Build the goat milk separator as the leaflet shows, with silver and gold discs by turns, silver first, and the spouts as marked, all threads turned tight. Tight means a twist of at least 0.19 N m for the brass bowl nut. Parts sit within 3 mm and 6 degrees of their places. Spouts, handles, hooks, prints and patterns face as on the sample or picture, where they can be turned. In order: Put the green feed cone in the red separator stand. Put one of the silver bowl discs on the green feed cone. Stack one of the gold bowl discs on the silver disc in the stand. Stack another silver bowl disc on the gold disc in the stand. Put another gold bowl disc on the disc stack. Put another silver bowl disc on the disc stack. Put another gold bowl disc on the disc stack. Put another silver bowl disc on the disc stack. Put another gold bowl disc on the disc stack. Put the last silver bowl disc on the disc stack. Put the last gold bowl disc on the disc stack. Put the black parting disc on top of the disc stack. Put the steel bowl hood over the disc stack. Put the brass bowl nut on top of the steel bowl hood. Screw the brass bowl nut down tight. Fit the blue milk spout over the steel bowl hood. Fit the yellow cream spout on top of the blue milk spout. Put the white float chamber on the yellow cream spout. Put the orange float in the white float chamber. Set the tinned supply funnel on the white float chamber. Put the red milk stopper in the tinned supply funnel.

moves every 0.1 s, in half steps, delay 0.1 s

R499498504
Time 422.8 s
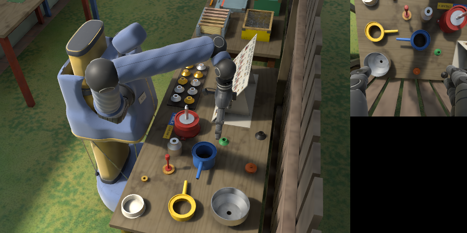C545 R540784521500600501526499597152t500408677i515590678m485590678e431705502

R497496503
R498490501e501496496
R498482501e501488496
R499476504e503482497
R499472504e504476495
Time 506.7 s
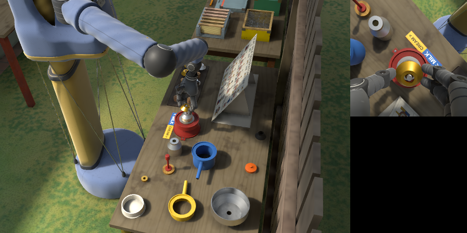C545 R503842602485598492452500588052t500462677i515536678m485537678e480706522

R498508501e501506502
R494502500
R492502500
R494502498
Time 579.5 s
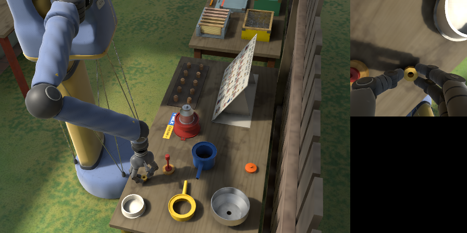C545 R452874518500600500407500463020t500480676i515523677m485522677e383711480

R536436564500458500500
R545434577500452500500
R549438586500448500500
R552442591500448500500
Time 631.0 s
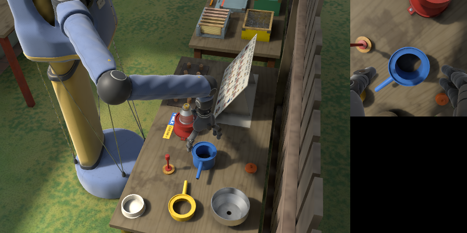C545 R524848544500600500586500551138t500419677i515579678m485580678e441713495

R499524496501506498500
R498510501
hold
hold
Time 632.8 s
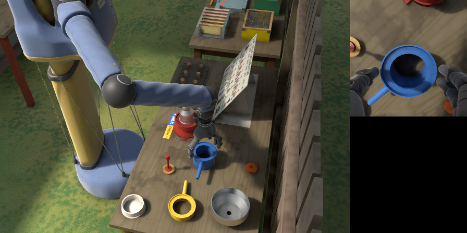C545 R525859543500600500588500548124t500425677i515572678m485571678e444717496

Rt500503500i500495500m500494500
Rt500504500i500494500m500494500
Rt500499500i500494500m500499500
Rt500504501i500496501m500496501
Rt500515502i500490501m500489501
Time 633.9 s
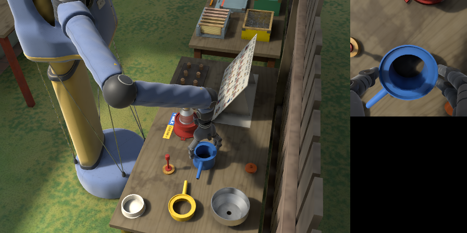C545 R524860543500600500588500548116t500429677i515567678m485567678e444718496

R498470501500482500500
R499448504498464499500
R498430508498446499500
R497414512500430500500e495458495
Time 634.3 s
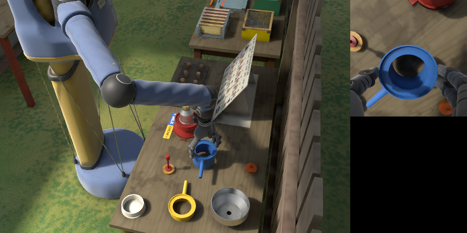C545 R524855543500600500580500559116t500428677i515566678m485566678e443715495

R494412515499422502500e495456495
R492410521499418502500e493452494
R489414526499418502500
R489414534499418502500
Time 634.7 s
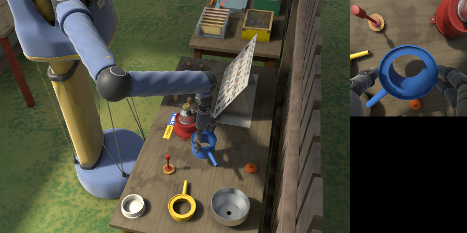C545 R523836547501600500531500595116t500428677i515566678m485566678e440704493

R486418544499418502500
R481426553499418502500e507468504
R479434561499418502500e514468508
R475446568499418502500e518470509
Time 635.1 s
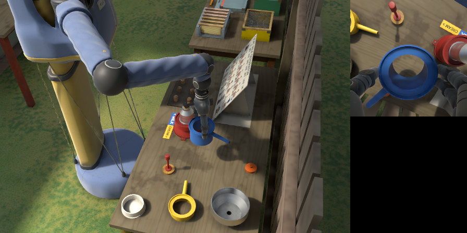C545 R521822554501600500479500598116t500428677i515566678m485566678e440698493

R474456574500418500500e520474512
R471466577500418500500
R470472581499418502500
R469478583499418502500
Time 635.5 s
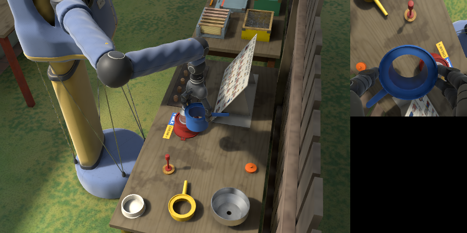C545 R515812570501600500423501563116t500428677i515566678m485566678e446692497

R470484587501418502500e543488526
R468490587502418501500e542488528
R468494585500418500500
R468506580500418500500
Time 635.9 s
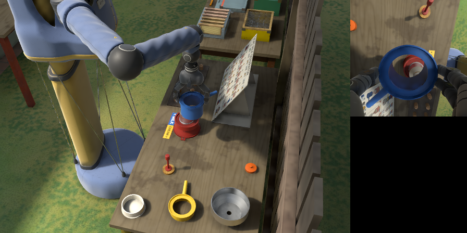C545 R509810588500600500400500509116t500428677i515566678m485566678e456689503

R472520573502422501500
R478544556502438501500e540524530
R486566538500456500500e532536521
R493582519500476500500e520548512
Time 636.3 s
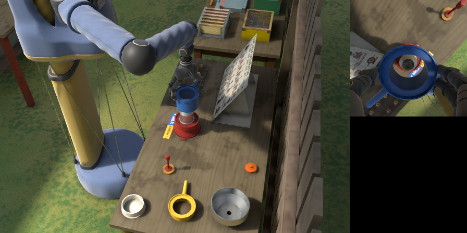C545 R504815600500600500407500462116t500428677i515566678m485566678e464691509

R496584505e509554505
R498570501502498501500e504542501
R496556501
R498536501
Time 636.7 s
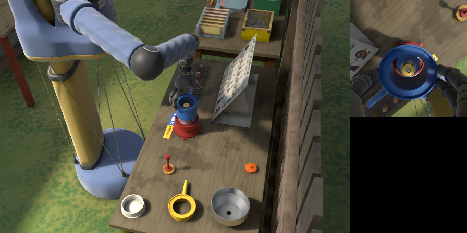C545 R504834602499600500412499452116t500428677i515566678m485566678e469702512

R497520503
R497506503
hold
hold
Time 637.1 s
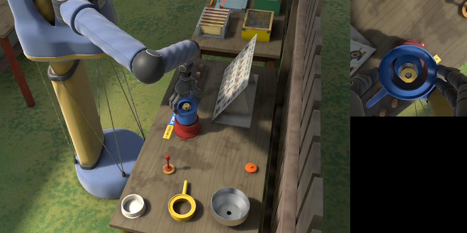C545 R503838602499600500412500452116t500428677i515566678m485566678e469704513

hold
R500502500
R500508500502502501500
R499512502
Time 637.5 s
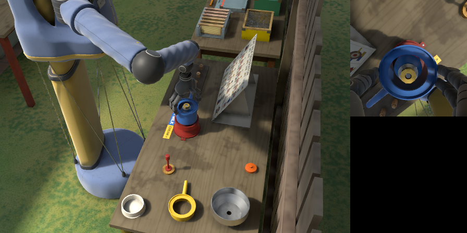C545 R504839602500600500412500452116t500428677i515566678m485566678e469705512

R498512501
R497510503
R497506503
hold
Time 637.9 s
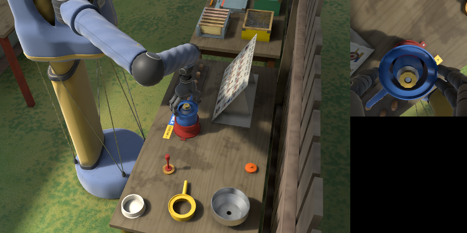C545 R503842602499600501412500453116t500428677i515566678m485566678e469707512

R498498501
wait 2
R499500502t500514501i500490501m500489501
R499502504t500499500i500500501m500500501
Rt500498500i500502500m500502500
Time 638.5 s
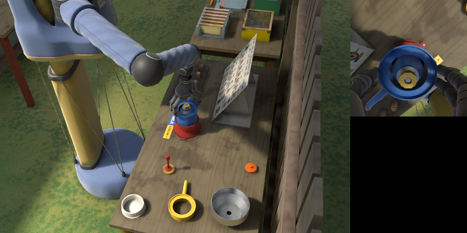C545 R504843602499600501412500453117t500427676i515567678m485567678e469707512

Rt500498500i500503500m500503500
R498500501t500497500i500503500m500503500
R498494501t500494500i500508500m500508500
R498480499t500492500i500511500m500511500
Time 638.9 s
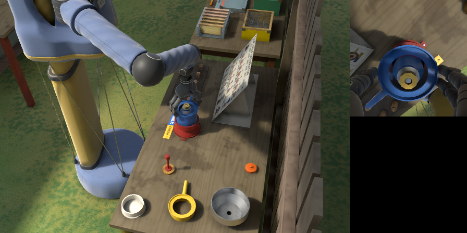C545 R504843602499600501412500453126t500423676i515571678m485571678e469707512

R497466495t500495500i500509500m500509500
R497454474
R495450449i500501500m500501500e451464460
R494458422
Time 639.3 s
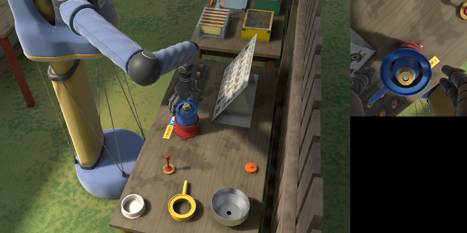C545 R503835596500600501412500453140t500418676i515580678m485580678e463702507

R493472405500498500500
R492490392t500501501
R491502390e410500448
R491512390e418502457
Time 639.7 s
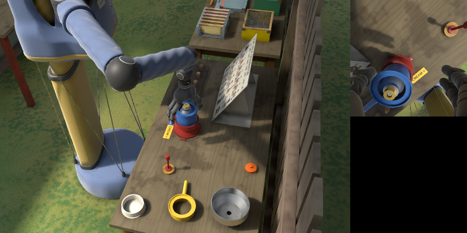C545 R502832575499600502412500452139t500419677i515580678m485580678e445700496

R494514393498500499500e423506462
R492518394e425510465
R490522394498498499500e425510469
R490524392e431510473
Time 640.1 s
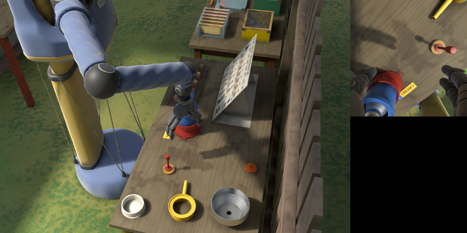C545 R500837552499600501413500451139t500419677i515580678m485580678e428701488

R492524392e437510481
R492524392
R492526394
R492528394498500499500
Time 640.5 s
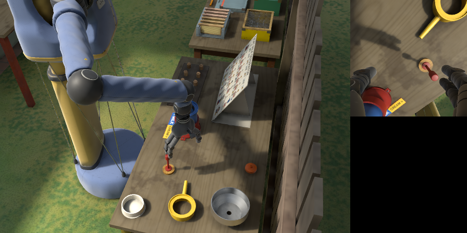C545 R499842531499600501413500451139t500419677i515580678m485580678e419702485

R494526395
R492528392e473504493
R492528394498498499500
R494528395
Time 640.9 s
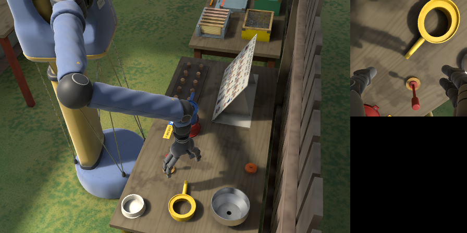C545 R498849509499600501413500451139t500419677i515580678m485580678e411704483

R493530396
R491534396497500497500
R492534400
R492534417
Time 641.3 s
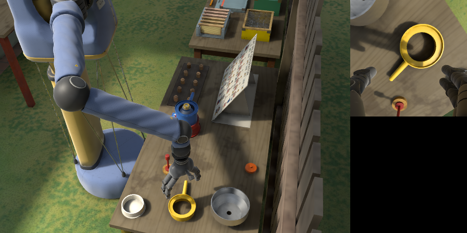C545 R496856486500600501414500450139t500419677i515580678m485580678e407706482

R495532436
R496526462498498499500
R499516481
R497506495
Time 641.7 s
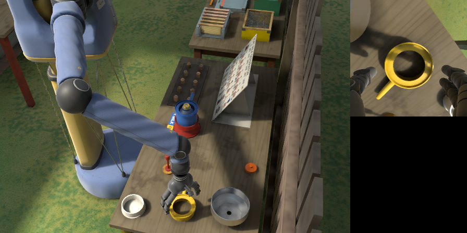C545 R496863474500600501414500449139t500419677i515580678m485580678e409709483

hold
hold
hold
R501506502t500503500i500496500m500496500
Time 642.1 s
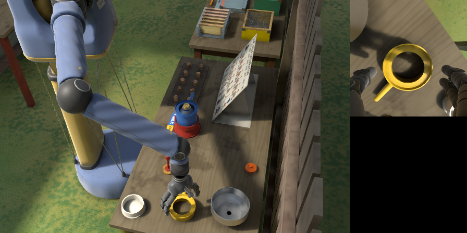C545 R495864474500600500414500449139t500419677i515580678m485580678e409709483

R502518501t500504500i500495500m500495500
R502524501m500495500
R498524501t500503500i500495500m500495500
R497518503i500495500m500495500
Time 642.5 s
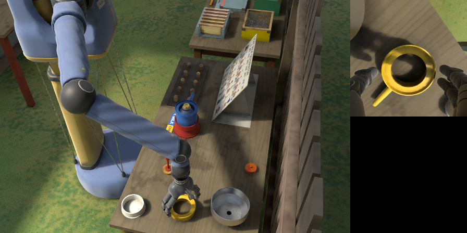C545 R496868473500600500414500449130t500423677i515575678m485575678e412710483

R497512503t500502500m500495500
Rt500502499i500495500m500495500
Rt500503499i500495500m500495500
R499496502t500503500i500495500m500495500
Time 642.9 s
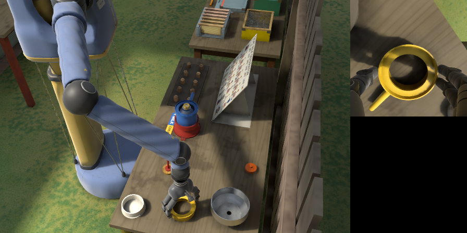C545 R496871473500600500414500449120t500426677i515569678m485569678e413712484

Rt500499500i500495500m500495500
Rt500505501i500497500m500497500
Rt500515502i500491501m500491501
Rt500526501i500485501m500484501
